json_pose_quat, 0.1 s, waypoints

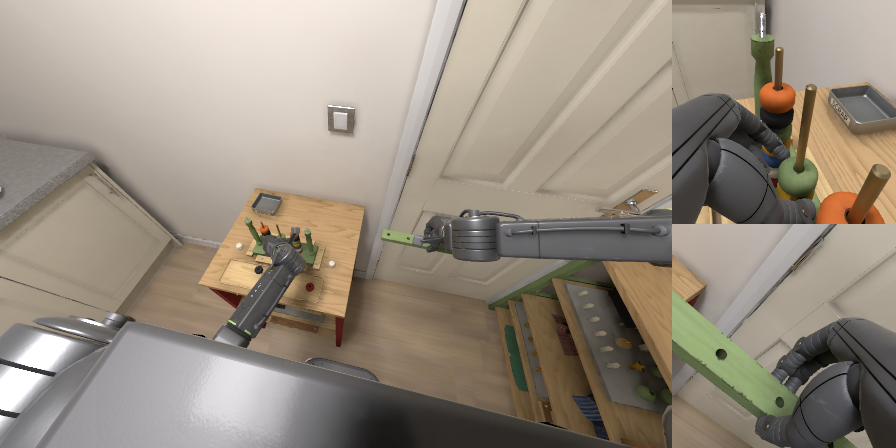R 459 -154 1097, 0 0 -100, 100 -2 0, 23, tips 12 21 105, 19 57 105, 5 57 105, -8 36 47, -18 35 43. L 494 292 914, 68 0 -73, 0 -100 0, 22, tips 12 -15 104, 12 -63 105, 5 -36 62, -8 -33 55, -18 -33 50. Base. Head 12 54. Camera 125 14 1581, 57 12 -81, 21 -98 0
{"right": {"position": [0.459, -0.154, 1.097], "rotation": [0.000, -0.713, -0.702, -0.001], "gripper": 0.023, "thumb": [0.012, 0.021, 0.105], "index": [0.019, 0.057, 0.105], "middle": [0.005, 0.057, 0.105], "ring": [-0.008, 0.036, 0.047], "little": [-0.018, 0.035, 0.043]}, "left": {"position": [0.494, 0.292, 0.914], "rotation": [0.001, -0.930, 0.000, -0.367], "gripper": 0.022, "thumb": [0.012, -0.015, 0.104], "index": [0.012, -0.063, 0.105], "middle": [0.005, -0.036, 0.062], "ring": [-0.008, -0.033, 0.055], "little": [-0.018, -0.033, 0.050]}, "base": [0.000, 0.000, 0.000], "head": [0.210, 0.944]}

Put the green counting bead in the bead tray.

{"right": {"position": [0.459, -0.154, 1.096], "rotation": [0.001, -0.708, -0.707, 0.000], "gripper": 0.008, "thumb": [0.013, 0.036, 0.101], "index": [0.019, 0.049, 0.103], "middle": [0.005, 0.051, 0.103], "little": [-0.018, 0.034, 0.043]}, "left": {"position": [0.496, 0.292, 0.913], "rotation": [0.002, -0.930, 0.006, -0.367], "thumb": [0.012, -0.017, 0.104], "middle": [0.005, -0.037, 0.061]}, "base": [0.000, -0.001, 0.000], "head": [0.204, 0.941]}
